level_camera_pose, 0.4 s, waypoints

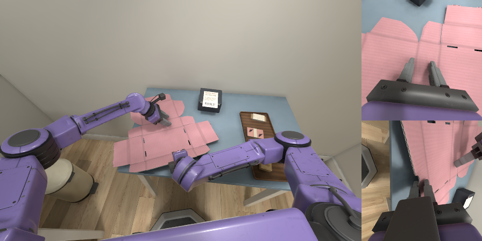R -11 589 244, -16 83 54, -23 -56 79, 15. L -71 613 465, 56 81 17, 29 1 -96, 39. Base. Head -8 53. Camera 634, 0 80 60, 100 0 0
R497647311484583554477444579015 L482653366556581517529501404039 B500500500 E500500

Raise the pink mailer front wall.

R497648313485583553476445580000 L482655366555582516528500404040
